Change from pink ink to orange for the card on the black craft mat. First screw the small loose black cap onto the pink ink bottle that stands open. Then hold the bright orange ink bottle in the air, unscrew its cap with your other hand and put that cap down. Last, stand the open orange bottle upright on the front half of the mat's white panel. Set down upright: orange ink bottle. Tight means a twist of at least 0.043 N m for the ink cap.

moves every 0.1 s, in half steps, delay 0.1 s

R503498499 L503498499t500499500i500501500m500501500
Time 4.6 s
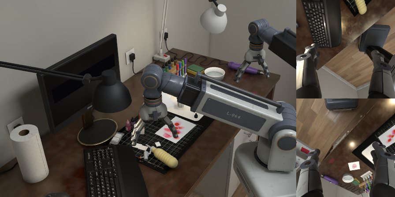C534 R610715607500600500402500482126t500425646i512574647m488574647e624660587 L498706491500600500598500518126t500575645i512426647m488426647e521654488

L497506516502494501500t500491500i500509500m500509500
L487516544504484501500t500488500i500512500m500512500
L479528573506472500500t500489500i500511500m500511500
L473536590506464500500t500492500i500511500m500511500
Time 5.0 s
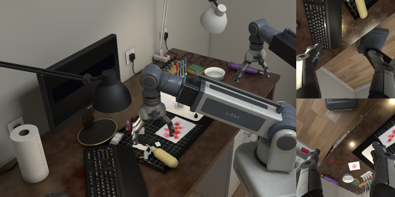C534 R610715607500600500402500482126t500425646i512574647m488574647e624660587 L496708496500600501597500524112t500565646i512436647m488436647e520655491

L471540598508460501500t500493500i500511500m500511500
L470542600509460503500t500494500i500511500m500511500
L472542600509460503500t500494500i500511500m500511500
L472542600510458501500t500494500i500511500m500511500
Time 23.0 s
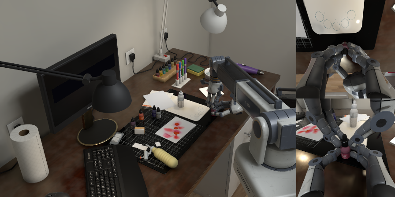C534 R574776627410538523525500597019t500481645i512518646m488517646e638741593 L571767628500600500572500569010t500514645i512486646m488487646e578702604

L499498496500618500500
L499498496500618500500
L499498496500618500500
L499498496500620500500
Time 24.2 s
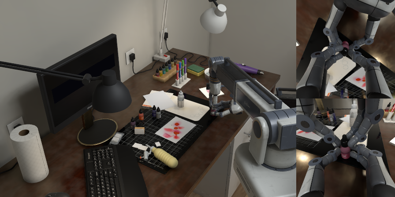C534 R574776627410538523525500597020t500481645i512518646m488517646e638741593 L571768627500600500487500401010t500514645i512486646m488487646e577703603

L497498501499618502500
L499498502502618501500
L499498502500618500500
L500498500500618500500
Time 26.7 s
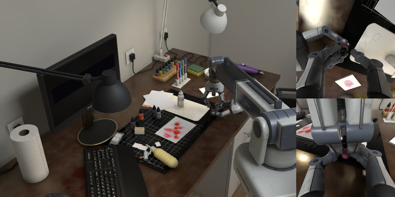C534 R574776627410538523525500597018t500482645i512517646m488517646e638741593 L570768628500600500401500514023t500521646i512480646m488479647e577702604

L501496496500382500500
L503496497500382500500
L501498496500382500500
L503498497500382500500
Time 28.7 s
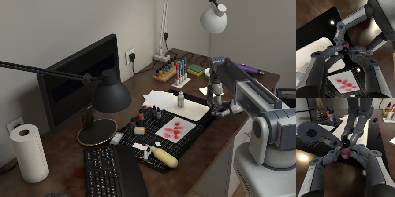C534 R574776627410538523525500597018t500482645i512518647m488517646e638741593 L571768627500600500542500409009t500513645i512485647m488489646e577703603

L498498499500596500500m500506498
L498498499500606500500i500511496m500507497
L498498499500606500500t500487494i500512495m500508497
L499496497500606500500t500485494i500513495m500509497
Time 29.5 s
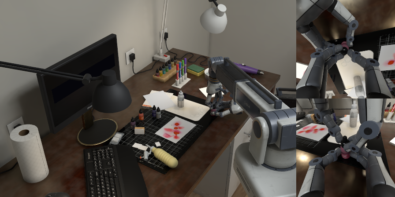C534 R574776627410537523525500597018t500482645i512517647m488517646e638741593 L570768627500600500418500442008t500512645i512485647m488489646e576703603

L501496498500552500500
L501496498499544502500t500490496i500511496m500506498
L501496498499542502500t500489495i500512495m500507497
L501498498500542500500t500487495i500513495m500508497
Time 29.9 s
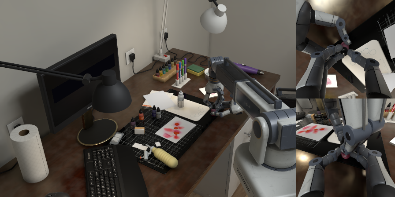C534 R574776627410537523525500597018t500482645i512517646m488517646e638741593 L570768628500600500403500476008t500512645i512485647m488489646e576703604

L501498498500542500500t500485493i500514494m500510496
L501498498500542500500
L501496498500542500500m500509496
L501496498500542500500
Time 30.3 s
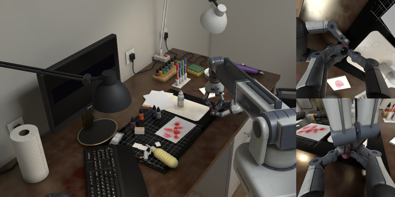C534 R574776627410537523525500597018t500482645i512517646m488517646e638741593 L570768628500600500400500505008t500512645i512485646m488490646e577703604

L499496497502536501500
R503498499500498500500 L501498498502526501500
L501498498500518500500
L501496498500514500500
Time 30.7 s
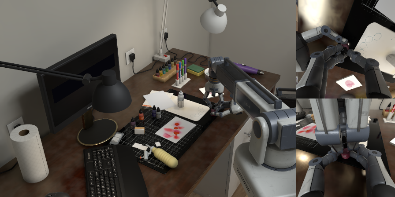C534 R574776627410537523525500597018t500481645i512516646m488517646e638741593 L570768628500600500404500527007t500512645i512485646m488490646e576703603

L499496497500514500500
L499496497500514500500
R501498498 L501498498500494500500
hold
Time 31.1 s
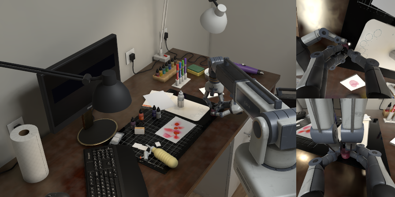C534 R574776627410537523525500597018t500481645i512516646m488517646e638741593 L570768628500600500407500536007t500512645i512485646m488490646e576703604

hold
L501496498
hold
Rt500508497i500494498m500494498 Lt500493497i500508497m500504498
R503496499t500499500i500499500m500499500 Lt500499500i500501500m500501500
Rt500499500i500502500m500502500 L501494498t500501500i500499500m500499500
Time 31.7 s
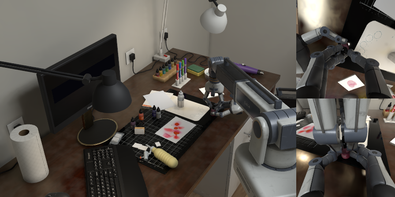C534 R574776627410538523525500597018t500481645i512516646m488517646e638741593 L570768628500600500405500530008t500512645i512485646m488490646e576703604

R503496497t500498500i500503500m500503500 Lt500502500i500497500m500497500
R503496497t500497500i500504500m500504500 L501494498t500503500i500497500m500496500
R505496498t500494500i500507500m500507500 L501492498t500509500i500492500m500490500
R512492496t500496500 L501494498500494500500t500509500i500492500m500490500
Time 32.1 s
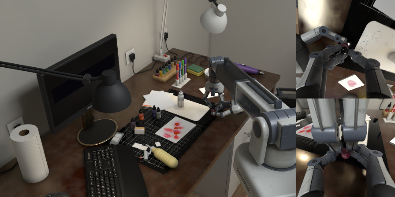C534 R574776627410538523524500597024t500478645i512519647m488520646e639741593 L570768628500600500405500530014t500515646i512482647m488487646e576703604

R526486492m500504500 L501496498500484500500i500496500
R540480488 L501498498500470500500
R547478487i500501500 L501496498500454500500i500501500
R544478488 L502496501500440500500t500501500
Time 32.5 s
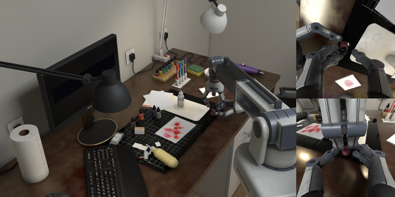C534 R579774626410537523525500597034t500474645i512525647m488525646e643739592 L570767628500600500402500520030t500524646i512475647m488477646e576702604

R537480490t500499500 L502496501500428500500i500501500m500499501
R528486493 L501498498504422499500
L500498494514420496500
L501500492521422495500
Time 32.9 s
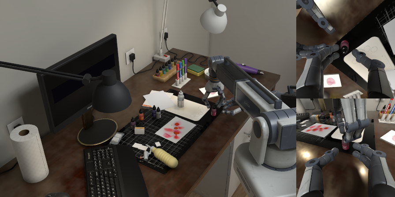C534 R586770624410537523524500597035t500473645i512526647m488525646e649736589 L570767628500600501404500474031t500525646i512476647m488476647e577702603

L501500492525424494500
L503500492525430494500
L503498492525438494500
L502498494523448495500
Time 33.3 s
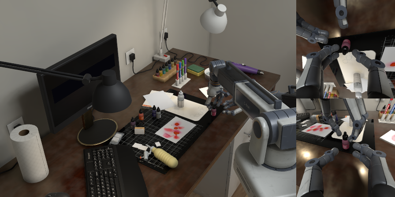C534 R587770624410537523524500597035t500473645i512526647m488525646e650736589 L571768627499599516430511430031t500525646i512476647m488476647e577703593

L502500494518456498500
L501504496513466498500
L501508498510476497500
L501516498507486498500
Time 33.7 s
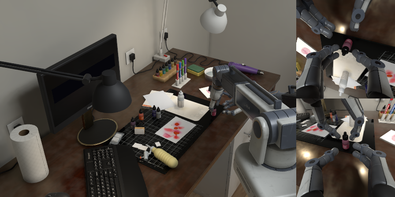C534 R587770624410537523524500597035t500473645i512526647m488525646e650736589 L571768627495596528456523413031t500525646i512476647m488476647e580705585

L501526498
L503526499t500495500i500505500m500506500
L501512498500500500500
Lt500495500i500505500m500506500
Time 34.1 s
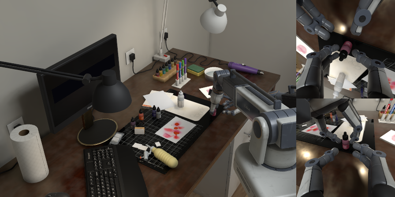C534 R587770624410538523524500597035t500473645i512526647m488525646e650736589 L571773627493595530462526411029t500524646i512477647m488477647e581709584

Lt500495500i500505500m500506500
L501498498t500495500i500505500m500506500
Lt500499500i500501500m500506500
Li500500499m500506499
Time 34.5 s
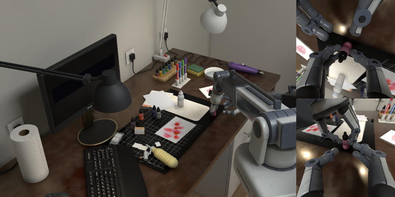C534 R587770624410537523524500597035t500473645i512526647m488525646e650736589 L571773627494595530462526411018t500518646i512482647m488485647e581709584

Lt500495498i500504498m500503498
Lt500488496i500509497m500506497
Lt500486495i500511497m500507497
hold
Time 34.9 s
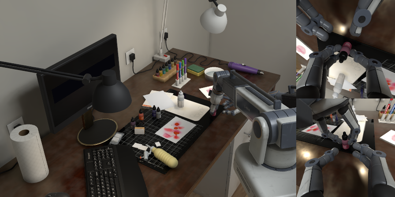C534 R587770624410537523524500597035t500473645i512526647m488525646e650736589 L571773627494595530462526411015t500518646i512482646m488487646e581709584

Lm500508497
hold
hold
L501482498
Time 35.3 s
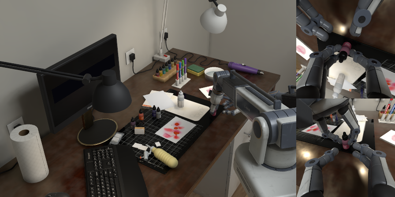C534 R587770624410537523524500597035t500473645i512526647m488525646e650736589 L571773627494595530462526411014t500517646i512483647m488488646e581709584

L501462498
L498432499
L489414496500498500500
L456420487500492500500
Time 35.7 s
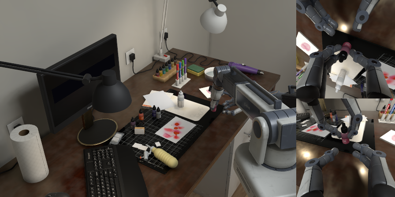C534 R587770624410537523524500597035t500473645i512526647m488525646e650736589 L570765627493595530462526411014t500517646i512483647m488488646e581704584

L421442477500486500500t500487495i500511496
L397466473498482499500t500486494i500512496m500508497
L392480471498482499500
L388488470497482501500
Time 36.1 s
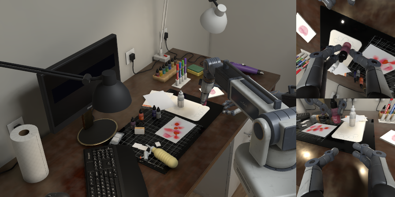C534 R587770624410537523524500597035t500473645i512526647m488525646e650736589 L554754622491595529471525408014t500516645i512483647m488488646e571694581

L388488470499482502500
L388488470499480502500
L388486470500480500500
L388488468498480499500
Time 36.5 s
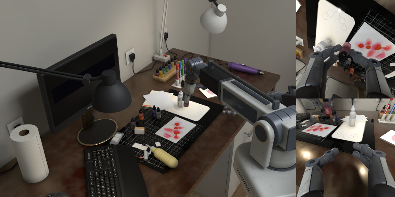C534 R587770624410537523524500597035t500473645i512526647m488525646e650736589 L532753617487595527483525405014t500516645i512483647m488488646e554692578

L388488468497482501500
L390488470499482502500
L390486470499480502500
L390486470499480502500
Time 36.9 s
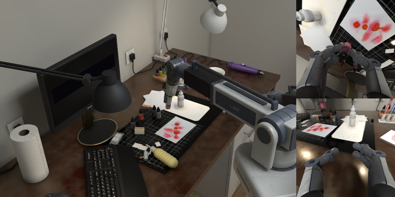C534 R587770624410537523524500597035t500473645i512526647m488525646e650736589 L509751611484596524495524403014t500516645i512483647m488488646e536691576

L388486470497480501500
L388486470498482499500
L390486470500482500500
L390488469499480502500
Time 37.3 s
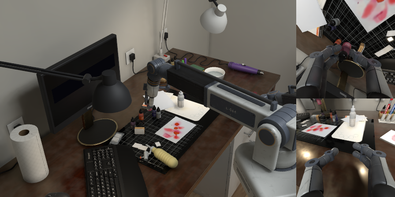C534 R587770624410538523524500597035t500473645i512526647m488525646e650736589 L486749605482596521508523403014t500516645i512483647m488488646e518689574

L392490469499480502500
L400498472500482500500
L415512477500486500500
L446534486499492502500
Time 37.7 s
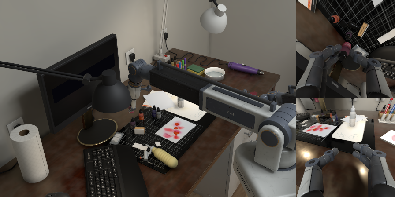C534 R587770624410538523524500597035t500473645i512526647m488525646e650736589 L465748599479596518521522405014t500516645i512483647m488488646e499688572

L474554491499496502500
L495566496i500513496
L501568498
L504564501
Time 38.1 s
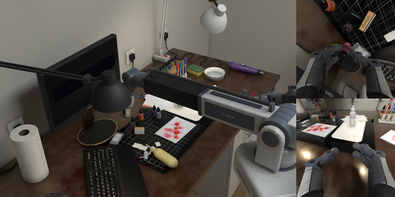C534 R587770624410538523524500597035t500473645i512526647m488525646e650736589 L459760598479596517523522405014t500516645i512483647m488488646e492696572

L504560501
L503544499
L503530499
L501518498
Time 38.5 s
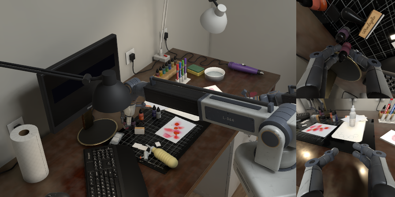C534 R587770624410538523524500597035t500473645i512526647m488525646e650736589 L460771598478596517523522405014t500516645i512483647m488488646e493707572

L503514499
hold
hold
Lt500489496i500510497m500507498
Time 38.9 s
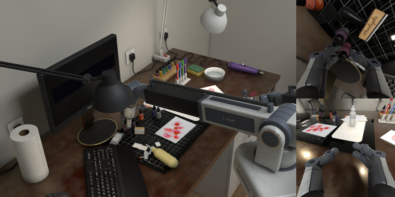C534 R587770624410538523524500597035t500473645i512526647m488525646e650736589 L460774598478596517523522405014t500516645i512483647m488488646e493710572

Lt500496499i500504499m500502499
L501496498t500501500i500499500m500499500
L501494498t500502500i500498500m500498500
Lt500503500i500497500m500497500
